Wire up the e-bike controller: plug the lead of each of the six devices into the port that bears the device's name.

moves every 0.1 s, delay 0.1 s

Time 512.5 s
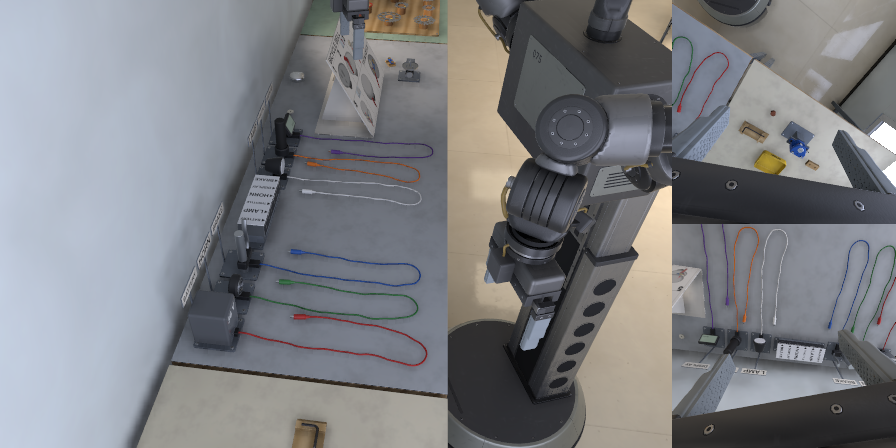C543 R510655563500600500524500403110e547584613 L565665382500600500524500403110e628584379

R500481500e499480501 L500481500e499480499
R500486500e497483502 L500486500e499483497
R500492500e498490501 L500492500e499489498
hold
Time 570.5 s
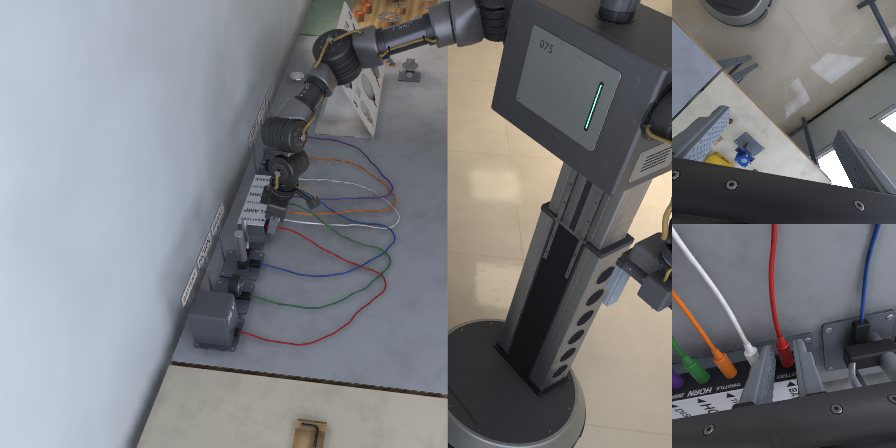C543 R460763524474597503488500401021e502668570 L605658367500600500550500413110e666574381

hold
hold
hold
R500499499
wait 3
R501492500
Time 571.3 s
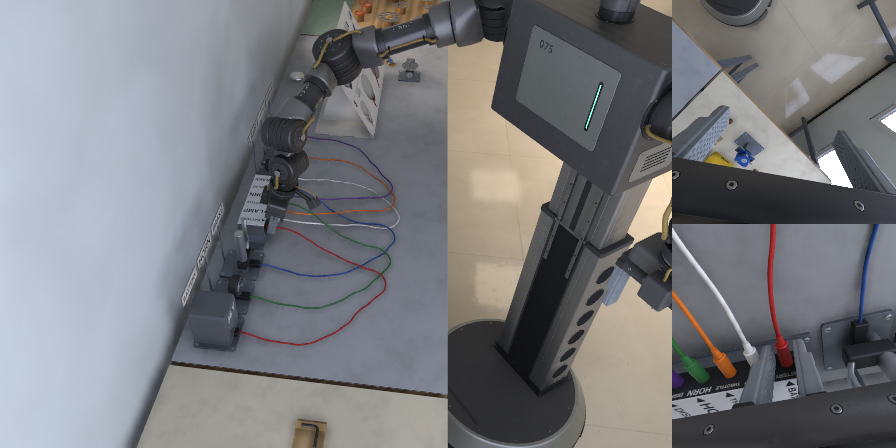C543 R461763524474597503488500401021e502668570 L605658367500600500550500413110e666574381

R503484500
R505474500
R508467499500500500540e495481508
R513462498500500500540e495479509
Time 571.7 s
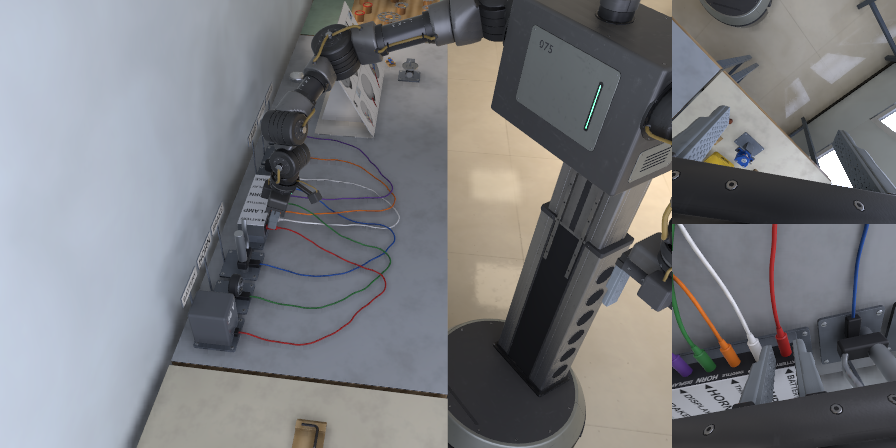C543 R462757523474597503488500401021e501665573 L605658367500600500550500413110e666574381

R519460498500500499540e496480509
R521461497500500499534e499491508
R515473498e502505506
R506489500
